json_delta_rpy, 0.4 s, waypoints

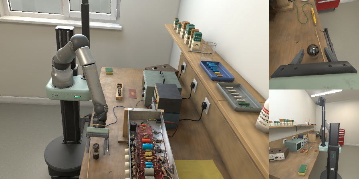R 605 285 54, 70 -6 -71, -9 -100 0, 72. Base. Camera 1453 372 906, -87 8 -49, 5 100 8

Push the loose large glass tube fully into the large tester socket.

{"arm": {"position": {"x": -0.3, "y": 0.1, "z": 0.1}, "rotation": {"roll": -0.3, "pitch": 0.3, "yaw": 0.1}, "grip": 0.04}, "base": {"forward": -0.4, "left": 0.0, "turn_left": 0.0}}
